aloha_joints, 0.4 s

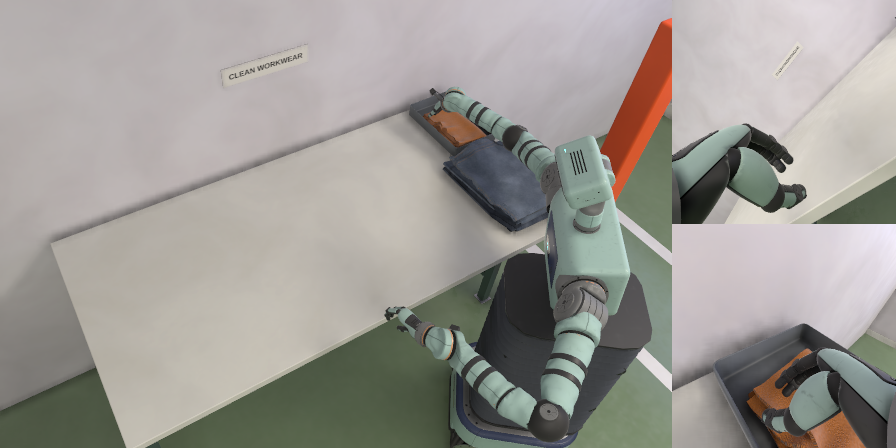R joints 31 71 2 40 55 -70 117, 451 -819 62, 54 -10 -84, -42 -89 -16, 26, tips 12 20 104, 18 59 105, 3 59 105. L joints 38 84 -39 121 55 -20 39, 520 228 133, 41 -30 -86, -70 51 -50, 26, tips 13 -20 104, 18 -59 106, 4 -59 105. Torso joints 211. Base. Camera 590 1148 1554, 8 -66 -75, -99 -15 3
[0.670, 1.471, -0.677, 2.118, 0.960, -0.350, 0.675, 0.32, 0.013, -0.020, 0.104, 0.018, -0.059, 0.106, 0.004, -0.059, 0.105, 0.542, 1.239, 0.036, 0.700, 0.960, -1.221, 2.035, 0.32, 0.012, 0.020, 0.104, 0.018, 0.059, 0.105, 0.003, 0.059, 0.105, 0.211, 0.000, 0.000, 0.000]

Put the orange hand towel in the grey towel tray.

[0.670, 1.471, -0.677, 2.119, 0.960, -0.350, 0.675, 0.32, 0.013, -0.020, 0.104, 0.018, -0.059, 0.106, 0.004, -0.059, 0.105, 0.501, 1.252, 0.050, 0.763, 0.990, -1.283, 2.042, 0.32, 0.012, 0.020, 0.104, 0.018, 0.058, 0.105, 0.003, 0.058, 0.105, 0.211, 0.000, 0.000, 0.000]
